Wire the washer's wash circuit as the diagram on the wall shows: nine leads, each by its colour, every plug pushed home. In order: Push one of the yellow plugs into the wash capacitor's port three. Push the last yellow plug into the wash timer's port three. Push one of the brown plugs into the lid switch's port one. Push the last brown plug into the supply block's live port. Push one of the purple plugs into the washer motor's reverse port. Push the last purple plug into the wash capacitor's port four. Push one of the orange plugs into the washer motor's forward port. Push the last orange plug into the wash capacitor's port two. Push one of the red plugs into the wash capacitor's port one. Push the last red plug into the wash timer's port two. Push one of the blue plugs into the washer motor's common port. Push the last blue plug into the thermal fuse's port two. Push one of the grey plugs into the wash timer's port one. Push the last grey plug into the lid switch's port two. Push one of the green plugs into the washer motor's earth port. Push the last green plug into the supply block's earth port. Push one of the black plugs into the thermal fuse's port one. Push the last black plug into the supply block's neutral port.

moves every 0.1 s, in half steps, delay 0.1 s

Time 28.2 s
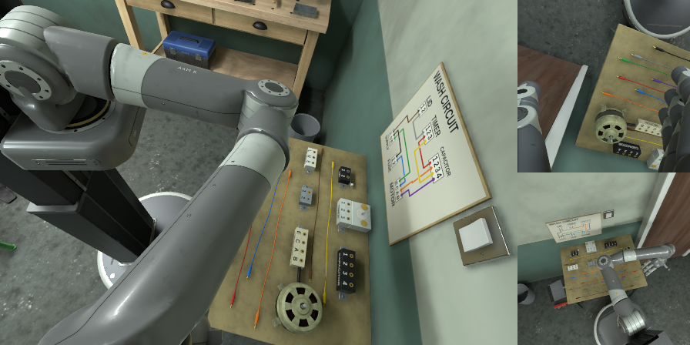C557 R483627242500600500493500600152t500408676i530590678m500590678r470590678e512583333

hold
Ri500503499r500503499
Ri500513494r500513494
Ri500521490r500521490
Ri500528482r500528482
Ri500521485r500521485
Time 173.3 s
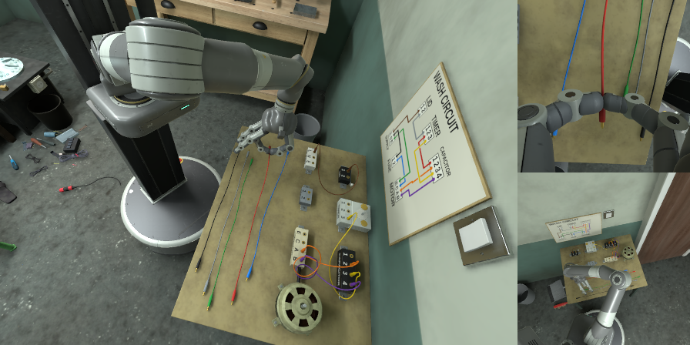C557 R526662371488594469401491512000t500488658i530611667m500507660r470611668e470550331

R484410454464494504500t500507496i500496503m500488493r500497502e478420560
R484408452464494504500i500496502r500497502e476428561
R483408455464496504500t500508496i500496502m500487492r500497502e472432560
R482410453464496504500e469438560
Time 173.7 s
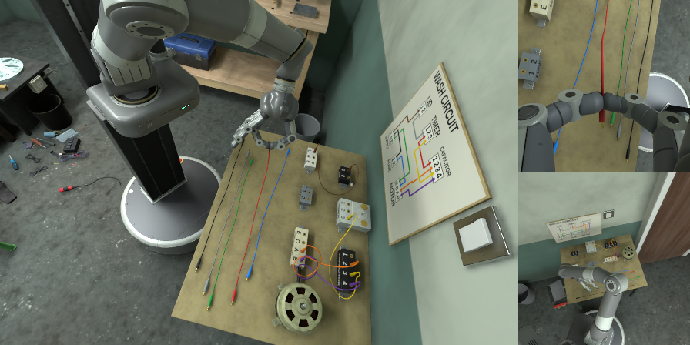C557 R523644361488585449401491509000t500488658i530607670m500507660r470607670e466537341

R484410452466494503500t500509495i500497502m500485491r500496502e464444555
R484408452468496502500e457448550
R482408453472496502500t500510494i500496502m500484489r500496502e450452544
R482408453477496502500i500496502m500483489r500496502e443458539
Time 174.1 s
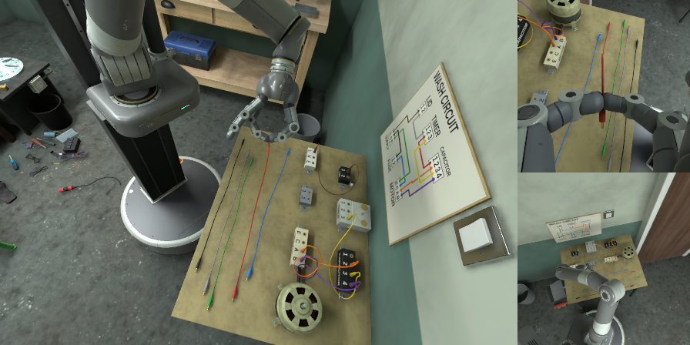C557 R519623351489569429401492508000t500488658i530603672m500507661r470603672e457525352

R483406451481498502500t500511493i500496502m500482488r500496502e436462533
R483406451487498500500t500512493i500496502r500496502e430464534
R483412455491498500500i500496502m500481487r500496502e428462548
R486426462494498501500e438472546
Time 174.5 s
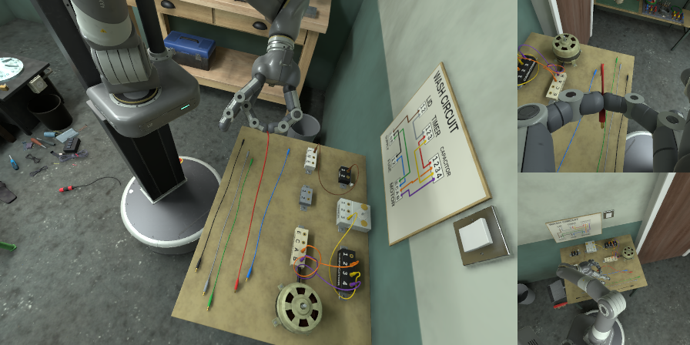C557 R515600338491559420400492506000t500489658i530598674m500507661r470599674e437514362

R489432468e447486524
R489434463497498499500i500498501r500498501e451496495
R487430455e452502474
R491448458497496499500
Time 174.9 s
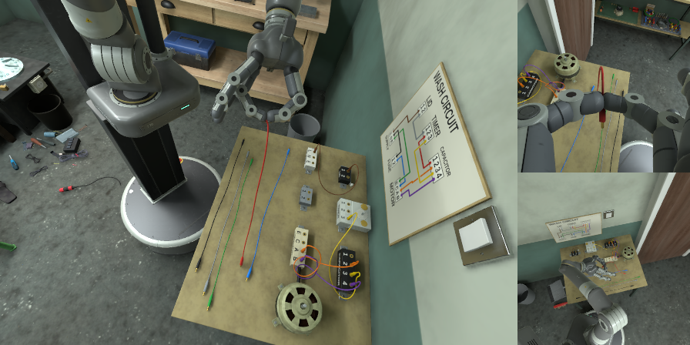C557 R513586332493557418400493504000t500489658i530596675m500507661r470597675e428512364

R500480467496494500500
R508520476494492501500
R518556482494490501500
R528574484493488499500e534518466
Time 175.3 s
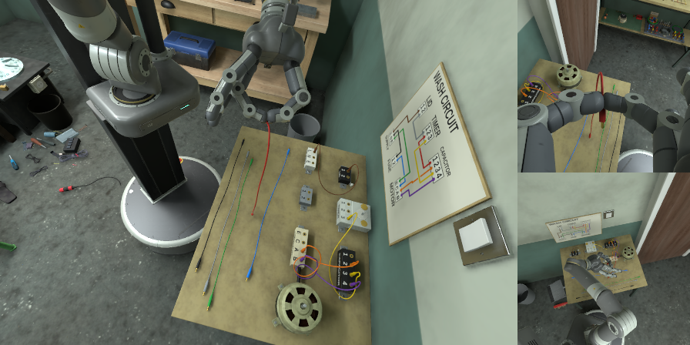C557 R512581324496556417400493500000t500489658i530595676m500507661r470596676e423514357

R539582483495486498500e546528453
R549582478496484500500e555534449
R559578476496484500500e562544441
R569574473496484497500e564554435
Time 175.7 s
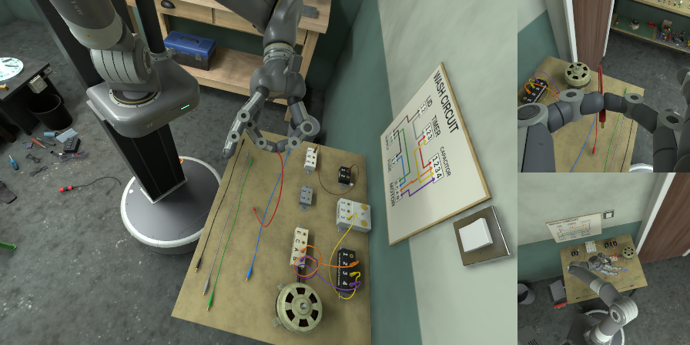C557 R520598319504551414401492490000t500489658i530595676m500507661r470596676e434519349

R578570469496482497500e563562434
R580568468496482497500e560570435
R580566468496482497500e555574440
R582566467496482497500e551578444
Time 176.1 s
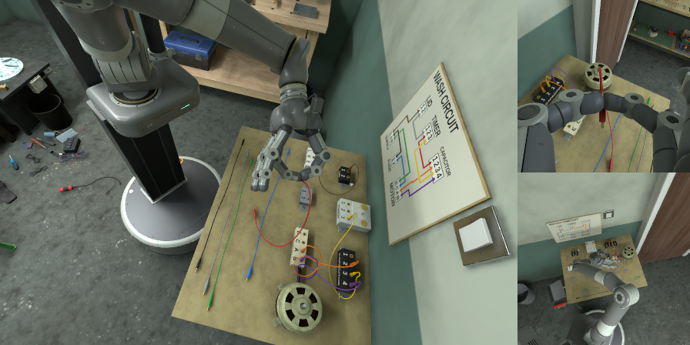C557 R537613313515549414402492479000t500489658i530595676m500507661r470596676e449533335

R582566467496482497500e547582450
R580568468495482498500e543584455
R579568466494482496500e541582460
R581566465496482495500e536582465
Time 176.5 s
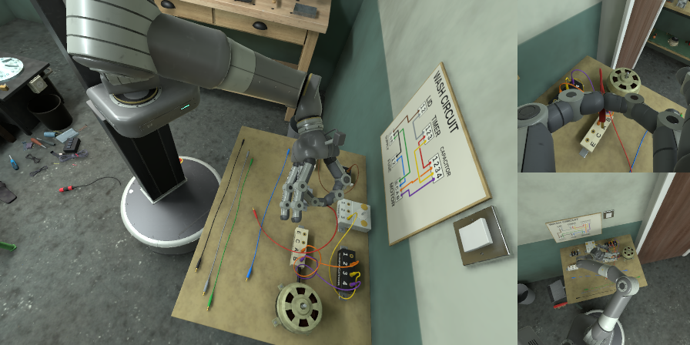C557 R555628305525546415406492468000t500489658i530595676m500507661r470596676e460550325

R582566467496482497500e533580471
R579568466496482495500e532578480
R578566469495482494500e531576485
R576564470493484495500e531574491
